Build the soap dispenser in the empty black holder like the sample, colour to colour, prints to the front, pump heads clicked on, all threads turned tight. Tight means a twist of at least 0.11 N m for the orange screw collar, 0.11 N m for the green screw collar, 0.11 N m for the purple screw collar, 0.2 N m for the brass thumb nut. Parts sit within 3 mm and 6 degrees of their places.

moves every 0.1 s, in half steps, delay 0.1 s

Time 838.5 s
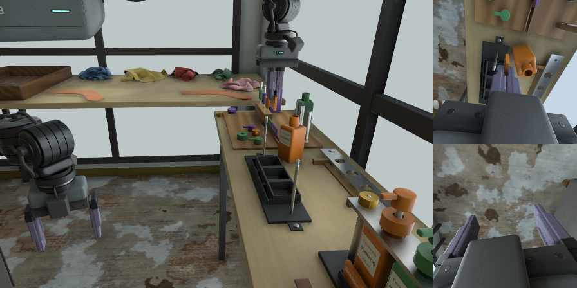C523 R430605366500600500407500463094e352556413 L540546432500600500600500507005e488439400

L462538429
L472578449e486542476
L478602460e503558479
L483606466
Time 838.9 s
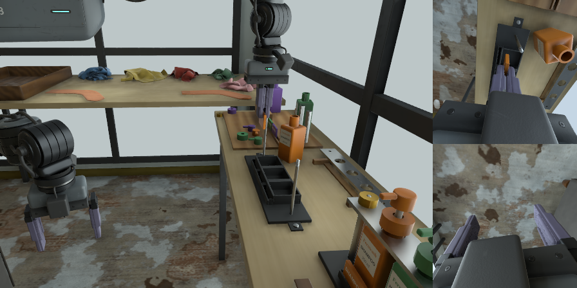C523 R430605366500600500407500463094e352556413 L532557418500600500600500507005e477443394

L487586475
L491558487
L497528495
hold
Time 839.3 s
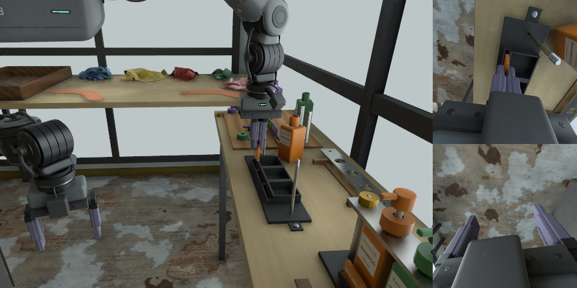C523 R430604366500600500407500463094e352556413 L530574413499600500600500507005e478455390

hold
hold
L499504498
L499510498
L500512500
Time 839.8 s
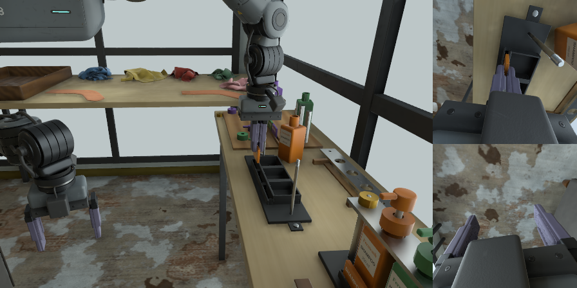C523 R430605366500600500407500463094e352557413 L530574413500600500600500507005e478456390

L500510500
L502510499
L502512499
L500512500
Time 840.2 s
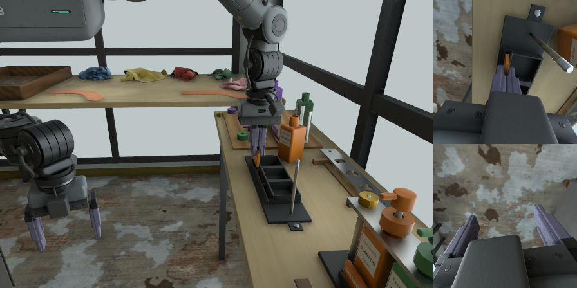C523 R430605366500600500407500463094e352557413 L530577413500600500600500507005e479458390

L500512500
L500516500
L500518500
hold
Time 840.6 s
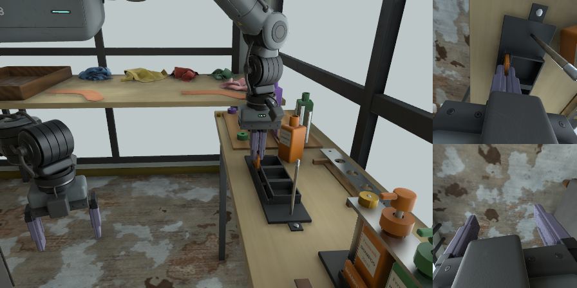C523 R430605366500600500407500463094e352557413 L530580413500600500600500507005e480461390

L500502500
hold
hold
L500500500500500500515
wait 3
